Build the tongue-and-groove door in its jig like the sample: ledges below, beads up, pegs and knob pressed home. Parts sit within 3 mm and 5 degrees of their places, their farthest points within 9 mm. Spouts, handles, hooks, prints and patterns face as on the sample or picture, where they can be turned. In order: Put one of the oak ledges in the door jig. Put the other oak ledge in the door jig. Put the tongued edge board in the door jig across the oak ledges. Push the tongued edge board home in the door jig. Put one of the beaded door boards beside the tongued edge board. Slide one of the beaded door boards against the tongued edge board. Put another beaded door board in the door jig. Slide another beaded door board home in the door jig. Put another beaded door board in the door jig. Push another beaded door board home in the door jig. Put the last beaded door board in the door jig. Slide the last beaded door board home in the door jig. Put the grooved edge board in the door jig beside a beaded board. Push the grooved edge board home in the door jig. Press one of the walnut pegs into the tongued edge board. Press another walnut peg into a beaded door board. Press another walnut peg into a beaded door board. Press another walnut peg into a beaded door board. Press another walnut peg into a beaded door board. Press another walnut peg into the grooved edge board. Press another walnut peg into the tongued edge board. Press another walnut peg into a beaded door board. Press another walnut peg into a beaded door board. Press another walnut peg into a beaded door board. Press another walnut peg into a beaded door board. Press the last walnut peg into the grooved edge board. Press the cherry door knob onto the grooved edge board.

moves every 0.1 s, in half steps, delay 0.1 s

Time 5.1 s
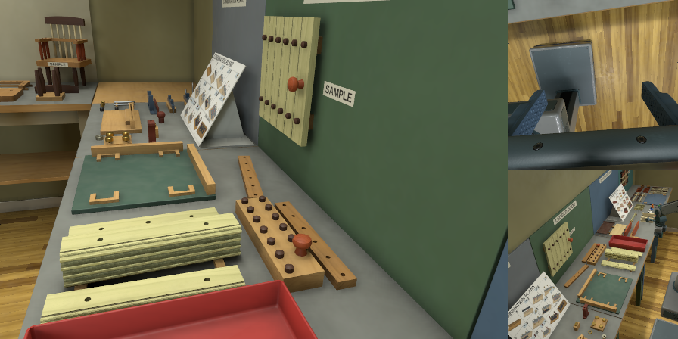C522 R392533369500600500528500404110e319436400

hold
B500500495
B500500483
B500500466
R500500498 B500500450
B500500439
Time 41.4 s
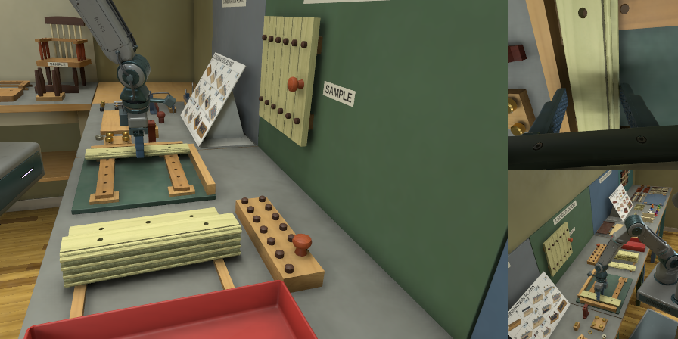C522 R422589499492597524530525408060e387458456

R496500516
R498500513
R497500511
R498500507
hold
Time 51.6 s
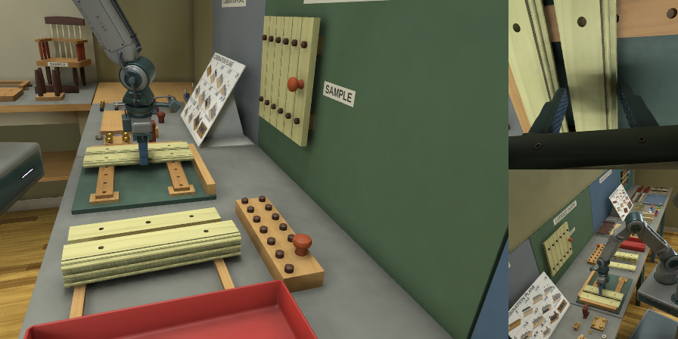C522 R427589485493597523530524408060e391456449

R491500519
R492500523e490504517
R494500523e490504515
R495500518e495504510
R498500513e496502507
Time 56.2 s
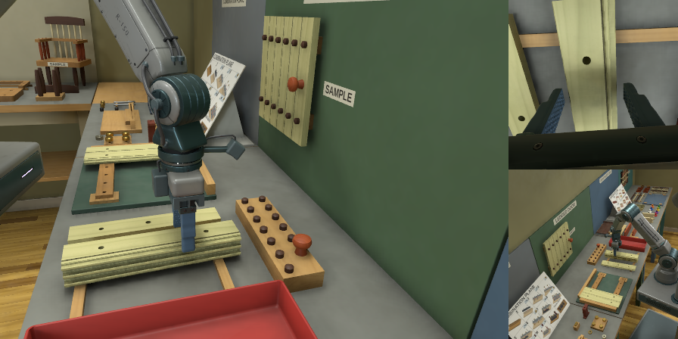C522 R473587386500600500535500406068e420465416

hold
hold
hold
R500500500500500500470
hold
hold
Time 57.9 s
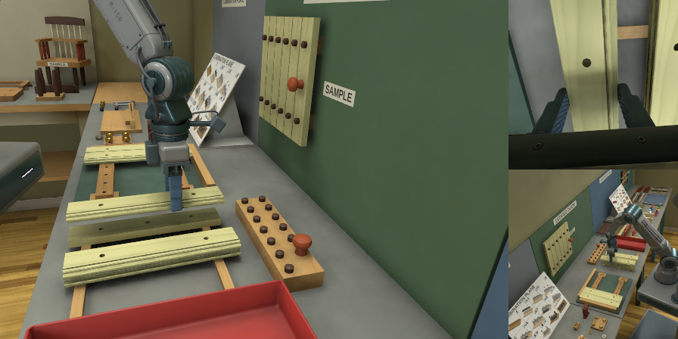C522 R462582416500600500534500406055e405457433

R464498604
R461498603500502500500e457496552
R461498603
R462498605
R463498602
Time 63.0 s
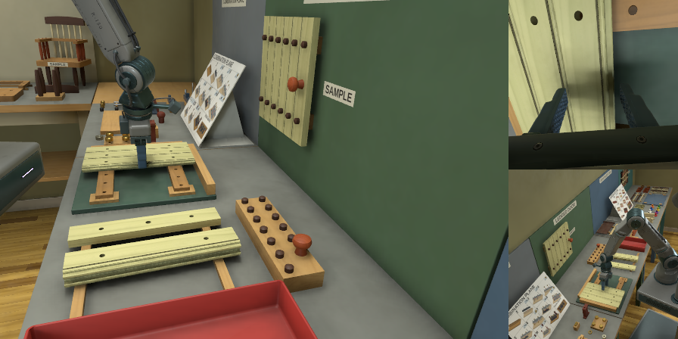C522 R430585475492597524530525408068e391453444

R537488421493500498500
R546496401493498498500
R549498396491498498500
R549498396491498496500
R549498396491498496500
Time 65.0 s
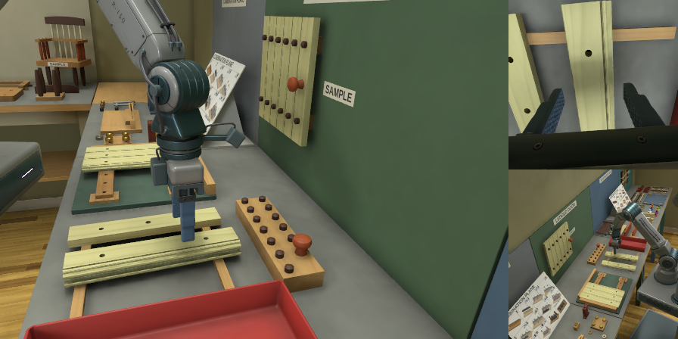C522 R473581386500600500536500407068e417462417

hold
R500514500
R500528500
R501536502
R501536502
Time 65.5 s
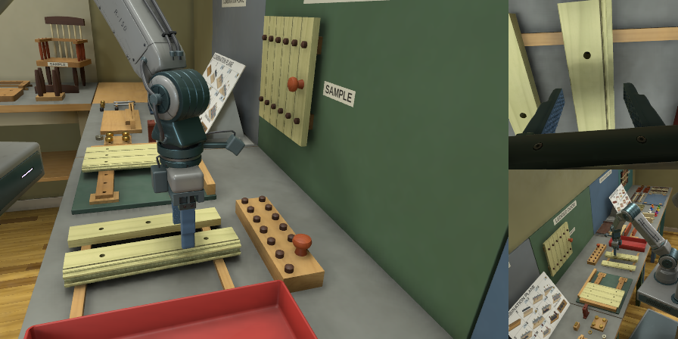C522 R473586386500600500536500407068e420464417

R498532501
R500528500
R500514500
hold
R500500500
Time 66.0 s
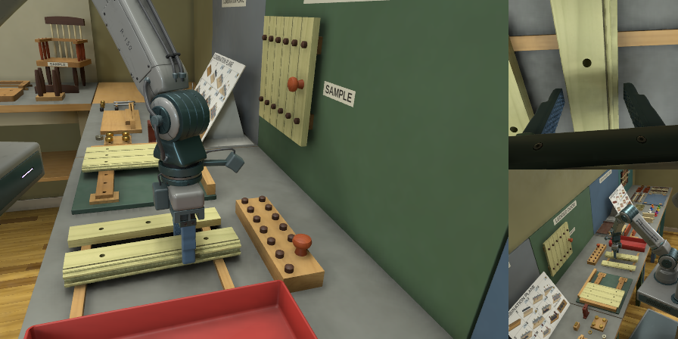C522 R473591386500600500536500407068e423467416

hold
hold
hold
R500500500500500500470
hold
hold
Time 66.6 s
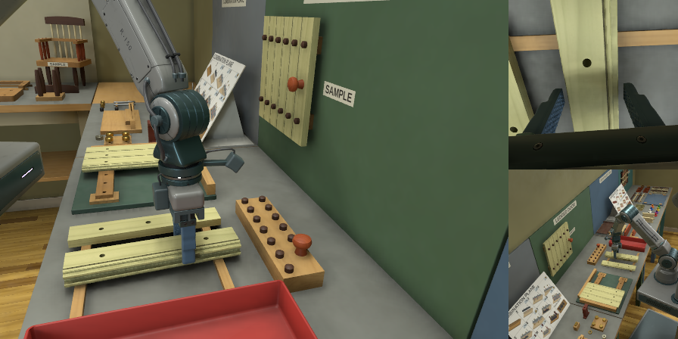C522 R473592386500600500536500407057e423467416

hold
R498490501
R497472503
R491466526
R478474561500502500500
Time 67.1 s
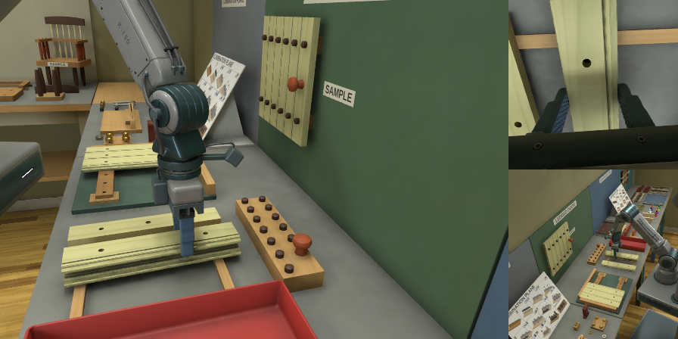C522 R473588386500600500536500407055e421465416

R467488589e464478554
R462492600501502502500
R463494602
R463494602
R463494602500502500500
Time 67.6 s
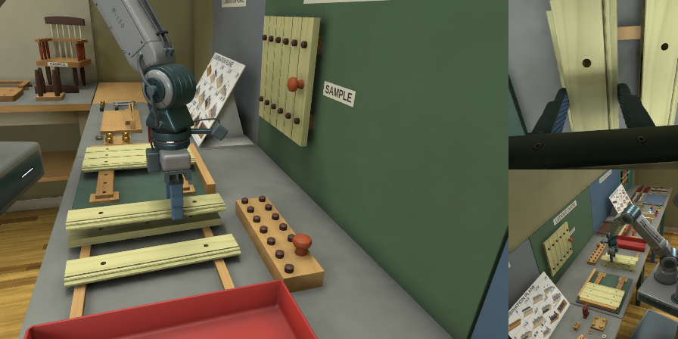C522 R463585413500600500534500406055e409459431

R463492602
R463492602e454492551
R461492603501502502500e454494551
R461494603e455496546
R462494600e456498544
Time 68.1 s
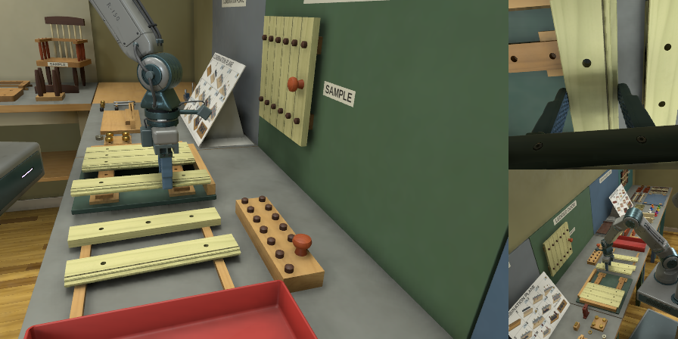C522 R454583438500600499532499405055e399456441

R464494598
R465494595500502500500
R471496579
R479496556
R487496533
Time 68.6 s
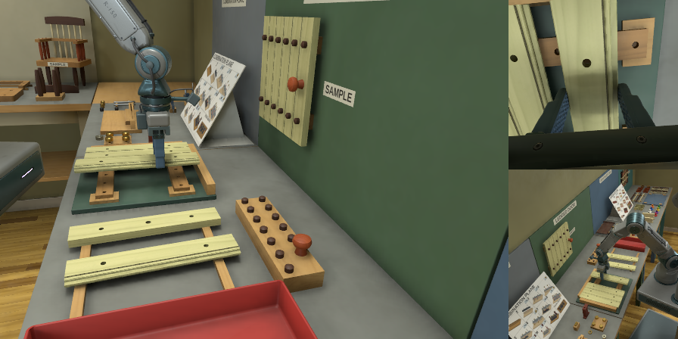C522 R445582462500600499531499405055e387457453

R494498514
hold
hold
hold
R501512498
R503526497
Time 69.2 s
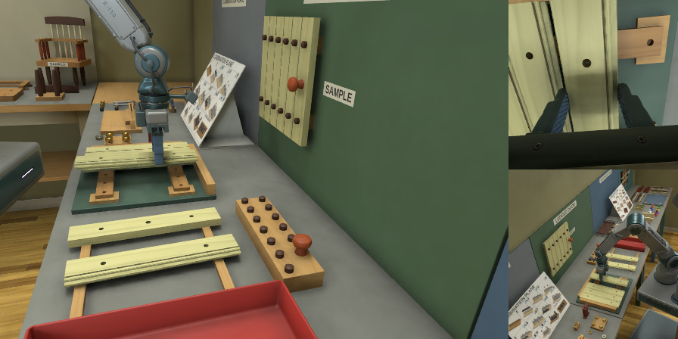C522 R444582464500600499531499405055e387457454

R505532496
R503528497
R500524500
R500520500
R503514503
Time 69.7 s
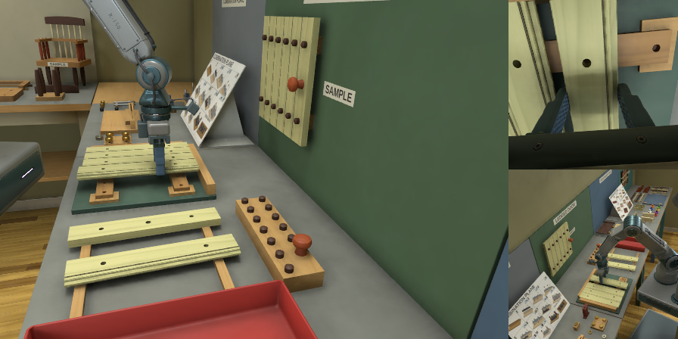C522 R445589464500600499531499405055e391460455

R507506508
R506500507
R503500503500500500510
R502500501502500499505
R502500501
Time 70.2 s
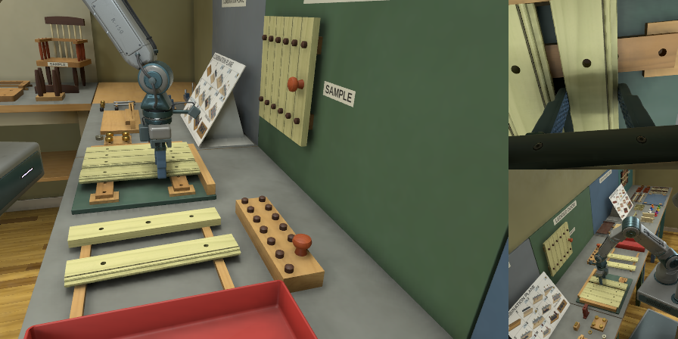C522 R445591465500600499531499405060e393462457

R500500500500500500500
hold
R493498498504500501500
R486496494509500504500
R476494488516500506500e511480459
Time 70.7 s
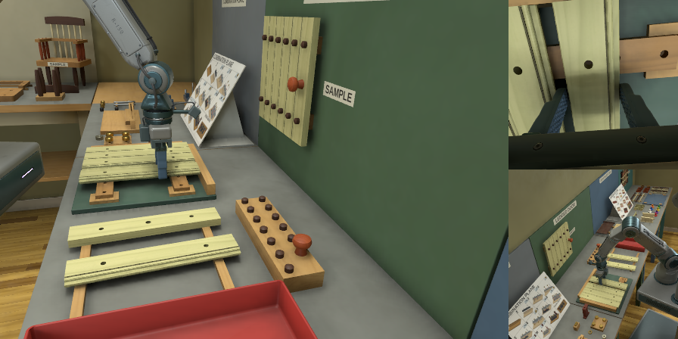C522 R445591465500600501531501405060e393461455

R467494487521500508500e516476446
R463492488523500508500e517474437
R465492487523500506500e518476439
R474494491518500505500e514484454
R482496497512500505500
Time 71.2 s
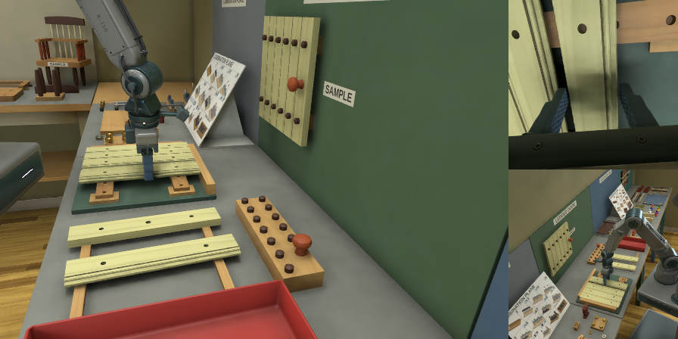C522 R437589462494598518530519407060e397455442

R488498508
R490498517502500501500
R492500523
R496500522
R497500518
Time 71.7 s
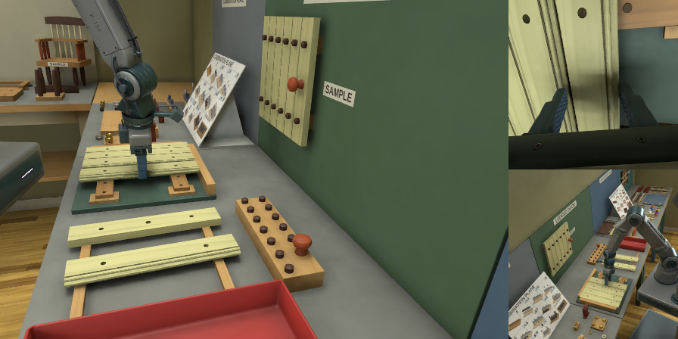C522 R433589465492597524530525408060e397454440

R496500514
hold
hold
R501498498
R504496491
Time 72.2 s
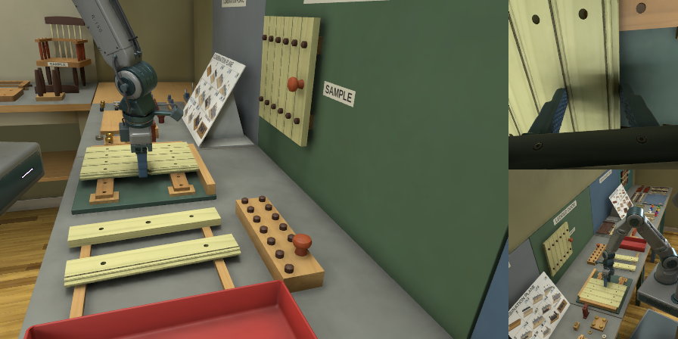C522 R433589466492597524530525408061e397454440

R506482484
R510468476500500500508
R523474450495498497500
R538490422493498496500
R547500403491498498500
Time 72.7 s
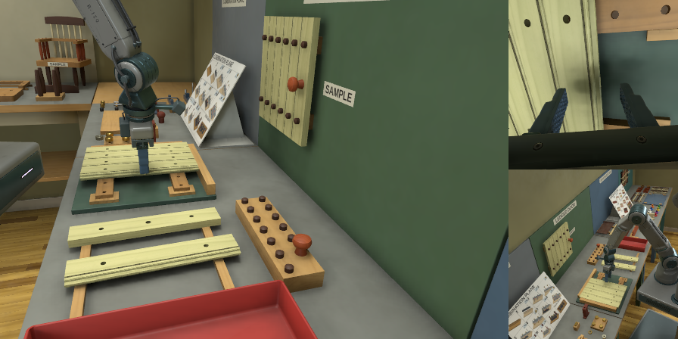C522 R438584456493597521531522408060e395452435

R550502398491500498500
R552502398491500496500e529510483
R552502398491498496500
R549502396489498497500
R551502396489498497500
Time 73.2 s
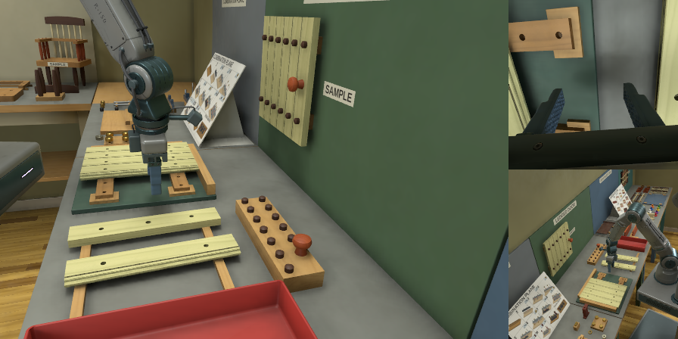C522 R452584429495599513533514407068e404454429

R552500398491498496500
R550502398491498496500
R550502398491500496500e535522477
R550502398491500496500e537524477
R549500403491498496500e536524473
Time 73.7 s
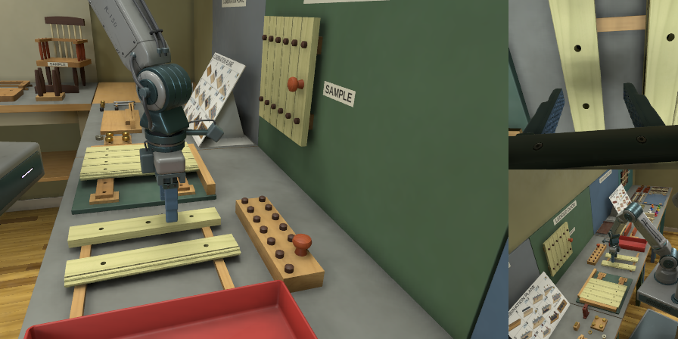C522 R465585402498600505534506406068e413460422

R545500410491498496500e532522472
R532502432e525518478
R522500454495500497500
R512500476
hold
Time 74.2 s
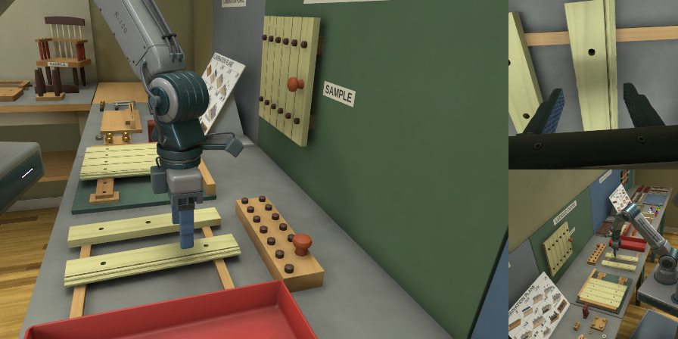C522 R473585386500600500535500406068e419463417

R500500500
hold
R500502500
R500514500
R500528500
R500536500
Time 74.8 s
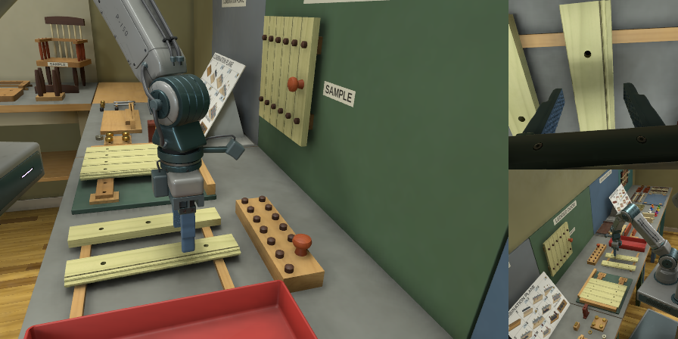C522 R473587386500600500535500406068e420464417

R501536502
R501532502
R498526501
R500514500
R500506500
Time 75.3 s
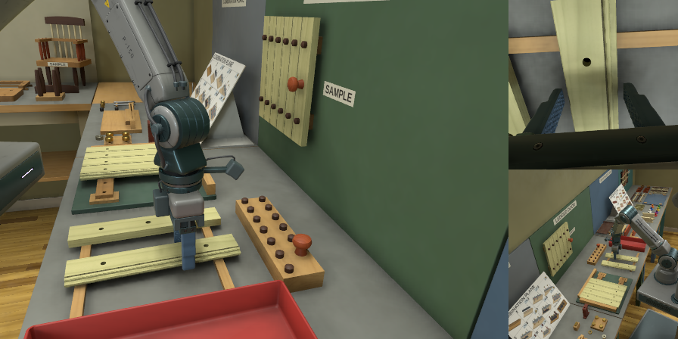C522 R473595386500600500535500406068e424469416

hold
hold
R500498500500500500470
hold
hold
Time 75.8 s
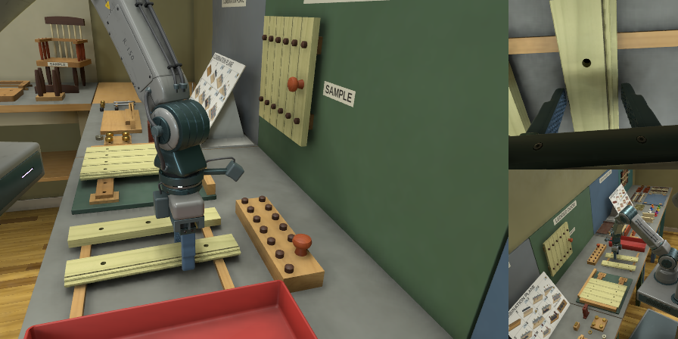C522 R473595386500600500535500406055e425469415

hold
R498496501
R498480501
R496464507
R486462539
R473472572
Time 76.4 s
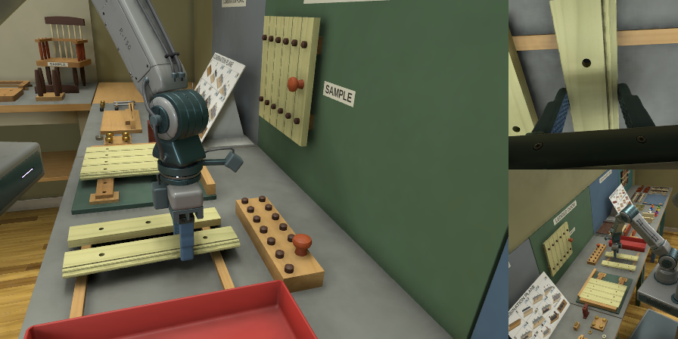C522 R473590387500600500535500406055e422467416

R465480594500502500500e458474558
R462486600
R463488602501502502500
R462488600
R460490601500502500500
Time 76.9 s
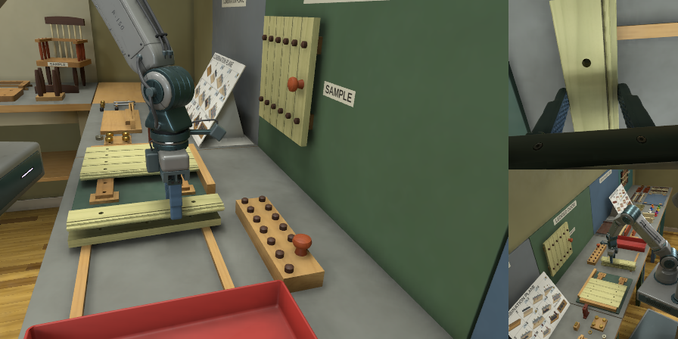C522 R462585415500600500534500406055e409459432

R461490603500502500500
R461488603501502502500
R463488602e451494547
R463490596e453496547
R467490589500502500500
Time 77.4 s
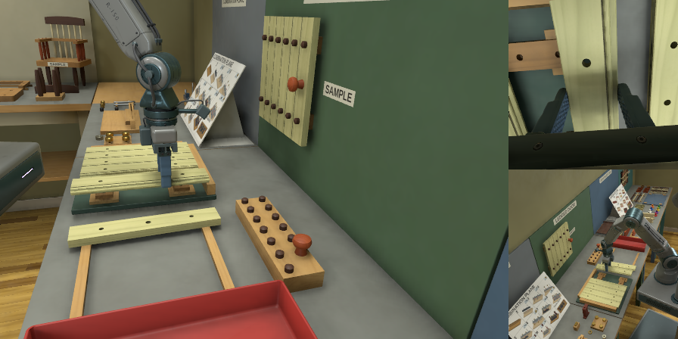C522 R453583439500600500532500405055e398456442

R474492568
R482494545
R492496521
R498498507
hold
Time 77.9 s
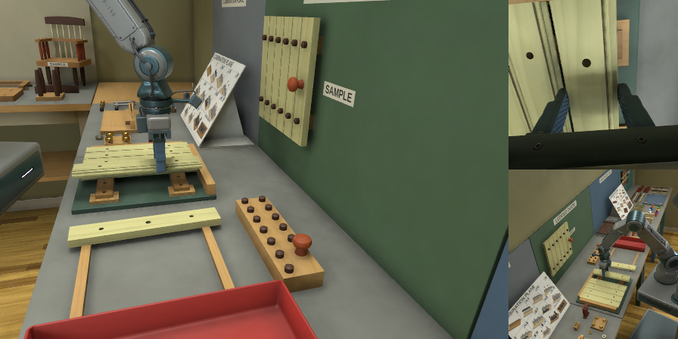C522 R448581452500600500531500405055e391456449

hold
R501512498
R503526497
R503532497
R502530499500502500500
R499524498
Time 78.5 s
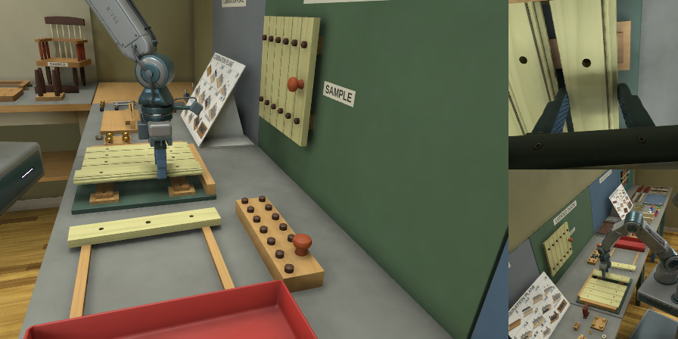C522 R448586452500600500531500405055e394458450

R500520500
R504512505
R509506508
hold
R503500503500500500510
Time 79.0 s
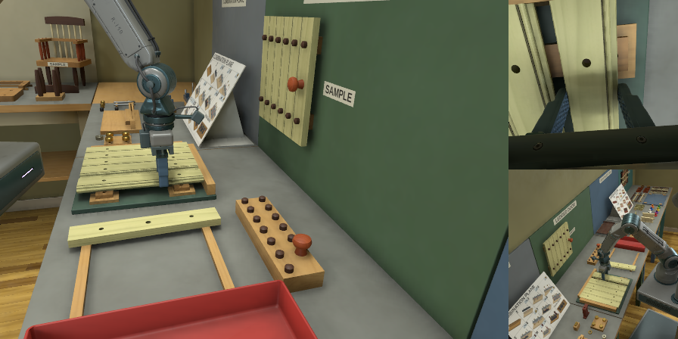C522 R449591453500600500531500405055e397461451

R503500503500500500505
R502500501
hold
R498500499
R493498496504500501500
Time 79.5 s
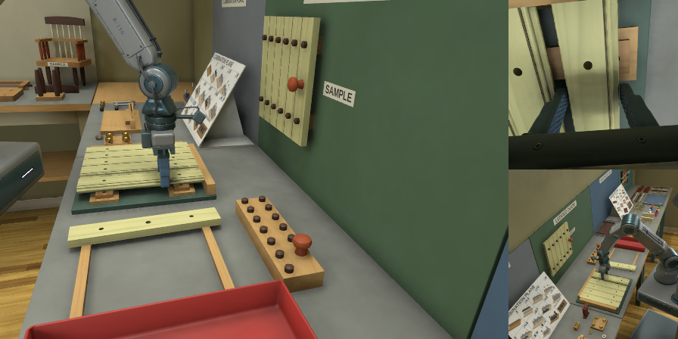C522 R449591453500600499531500405060e397461451

R486496494511500503500
R476494490518500505500
R467494487521500507500
R463492488523498508500
R466492489523498508500
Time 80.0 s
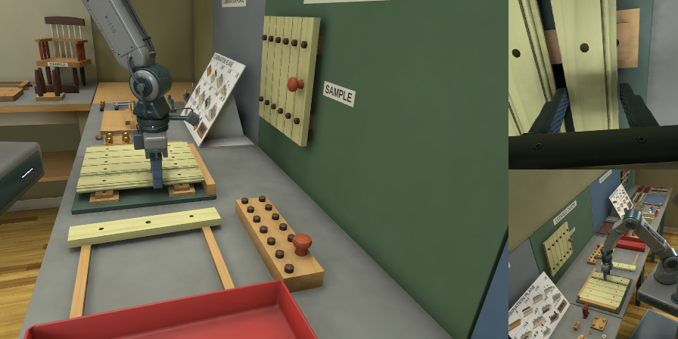C522 R443590451496599513530513406060e400456439

R474494491518500505500
R482496495511500503500
R488498508505500503500
R491498519
R492500523
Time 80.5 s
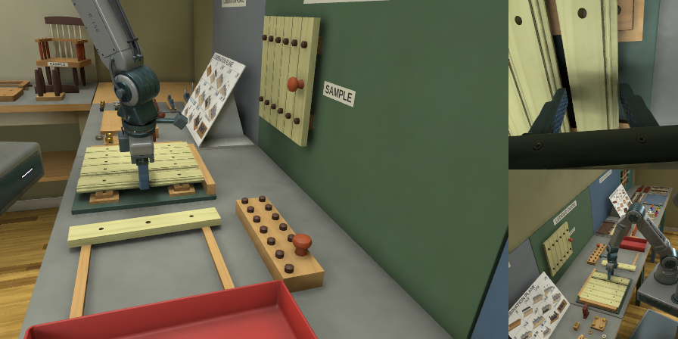C522 R438588450492597524530525408060e401454432

R493500521
R497500518
R498500515e495502512
Re496502509
hold
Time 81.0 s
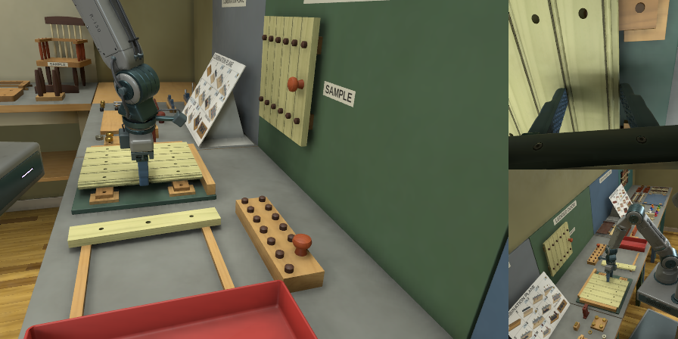C522 R437589455492597524530525408061e400454435

hold
R501500498
R504496491
R506482486
R508468477502500499503
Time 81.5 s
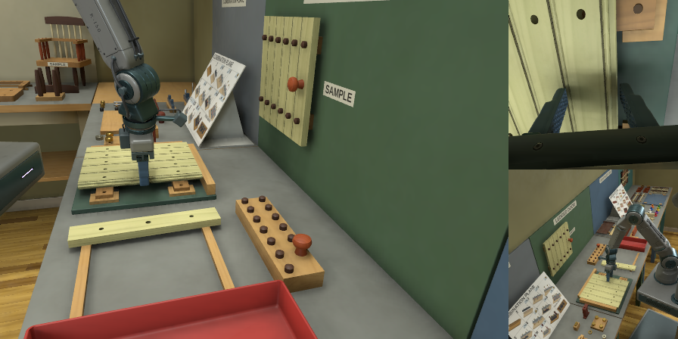C522 R437588454492597524530525408060e400454435

R517474449500498500500
R524490418
R533502399500498500500
R534504394500498500500
R534504394500496500500e534512465
